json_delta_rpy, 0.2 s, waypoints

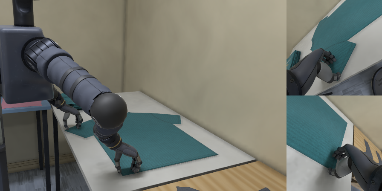R 349 -289 18, 0 0 -100, 99 -14 0, 41, tips 15 19 124, 21 75 126, 4 75 125, -12 76 122, -28 78 109. L 302 212 24, 0 0 -100, -99 13 0, 42, tips 15 -19 124, 21 -75 125, 4 -75 125, -12 -76 122, -28 -78 109. Base. Camera -158 -1119 603, 55 79 -27, 83 -56 5

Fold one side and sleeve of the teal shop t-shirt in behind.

{"right": {"position": {"x": 0.2, "y": 0.0, "z": -2.9}, "thumb": {"thumb_x": 0.1, "thumb_y": -0.3, "thumb_z": 0.0}, "index": {"index_x": 0.0, "index_y": -0.1, "index_z": 0.0}, "middle": {"middle_x": 0.0, "middle_y": -0.1, "middle_z": 0.0}, "ring": {"ring_x": 0.0, "ring_y": -0.2, "ring_z": 0.0}, "little": {"little_x": 0.1, "little_y": -0.2, "little_z": 0.0}}, "left": {"position": {"x": 0.1, "y": 0.0, "z": -0.9}, "thumb": {"thumb_x": 0.2, "thumb_y": 0.5, "thumb_z": -0.1}, "index": {"index_x": 0.0, "index_y": 0.1, "index_z": 0.0}, "middle": {"middle_x": 0.0, "middle_y": 0.4, "middle_z": -0.2}, "ring": {"ring_x": 0.0, "ring_y": 0.2, "ring_z": 0.0}, "little": {"little_x": 0.1, "little_y": 0.2, "little_z": 0.0}}}
